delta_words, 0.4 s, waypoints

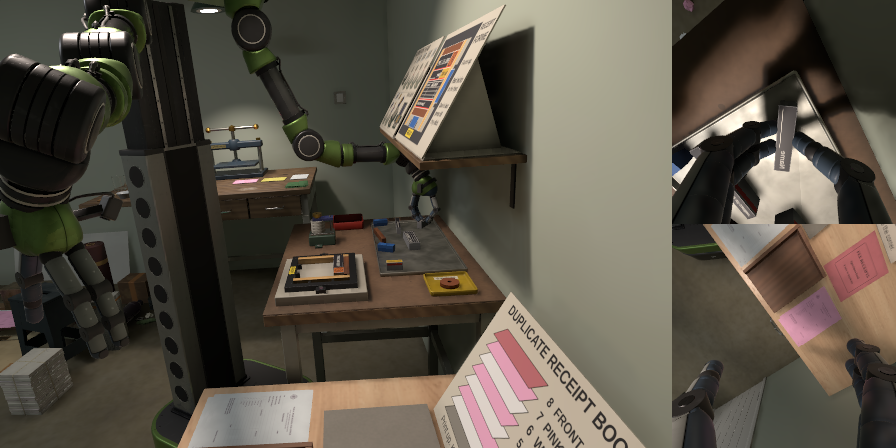R -311 219 425, 0 100 0, 86 0 -50, 126, tips 0 -75 146, 12 74 147, -12 74 147. L 278 443 1468, -3 100 2, 79 4 -61, 13, tips 0 16 145, 12 -14 146, -12 -14 146. Base. Camera 473, -2 29 96, 100 7 0

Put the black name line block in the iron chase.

R right 0 L left 8 up 21 near 1 tipnear 5 cw 11 tipright 17 close 13t500487495i500510496m500510496 B500500500
